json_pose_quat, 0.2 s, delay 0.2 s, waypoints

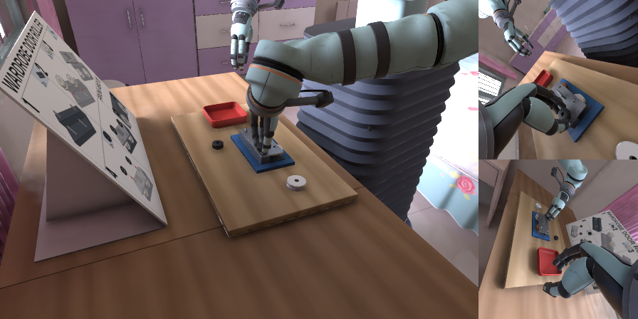R 375 -113 129, 0 0 -100, 79 61 0, 33, tips 12 16 104, 20 62 105, 6 62 105. L 497 137 61, 0 1 -100, 34 94 1, 18, tips 12 -24 104, 20 -54 106, 5 -54 105. Base. Camera 838 569 392, -46 -69 -55, -83 56 0
{"right": {"position": [0.375, -0.113, 0.129], "rotation": [0.001, 0.443, 0.897, -0.002], "gripper": 0.033, "thumb": [0.012, 0.016, 0.104], "index": [0.020, 0.062, 0.105], "middle": [0.006, 0.062, 0.105]}, "left": {"position": [0.497, 0.137, 0.061], "rotation": [0.002, -0.174, -0.985, -0.003], "gripper": 0.018, "thumb": [0.012, -0.024, 0.104], "index": [0.020, -0.054, 0.106], "middle": [0.005, -0.054, 0.105]}, "base": [0.000, 0.000, 0.000]}

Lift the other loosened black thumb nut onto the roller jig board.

{"right": {"position": [0.375, -0.113, 0.130], "thumb": [0.012, 0.017, 0.104], "index": [0.021, 0.062, 0.105]}, "left": {"position": [0.498, 0.138, 0.061], "rotation": [-0.001, -0.009, -1.000, -0.005], "gripper": 0.002, "thumb": [0.014, -0.037, 0.100], "index": [0.019, -0.048, 0.104], "middle": [0.005, -0.048, 0.102]}}
